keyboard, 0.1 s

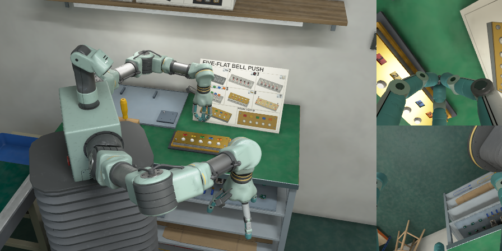R 147 978 871, 0 100 0, -30 0 96, 142, tips 0 -82 147, 71 41 147, -71 41 147. L 70 1174 1629, 0 100 0, 22 0 98, 4, tips 0 11 146, 9 -5 146, -9 -4 146. Base. Camera 1254, 0 60 80, 100 0 0

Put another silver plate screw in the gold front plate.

L> d18 s15 x4
